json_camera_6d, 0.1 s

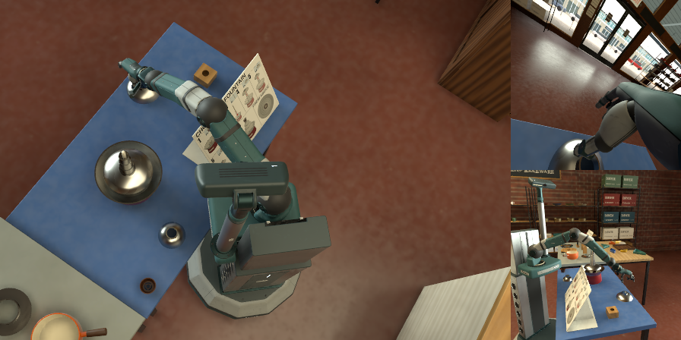R -497 -363 2163, -35 21 91, -52 -85 -1, 53, tips 15 0 125, 15 94 126, 6 43 74. Base. Camera 2131, 13 -30 -95
{"arm": {"position": [-0.497, -0.363, 2.163], "rotation": [-0.777, 0.479, -0.408, -0.522, -0.853, -0.009], "gripper": 0.053, "thumb": [0.015, 0.000, 0.125], "index": [0.015, 0.094, 0.126], "middle": [0.006, 0.043, 0.074]}, "base": [0.000, 0.000, 0.000]}

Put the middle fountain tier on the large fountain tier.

{"arm": {"position": [-0.487, -0.362, 2.172], "rotation": [-0.804, 0.344, -0.484, -0.411, -0.911, 0.034], "gripper": 0.053, "thumb": [0.015, 0.000, 0.125], "index": [0.015, 0.094, 0.126], "middle": [0.006, 0.043, 0.074]}, "base": [0.000, 0.000, 0.000]}
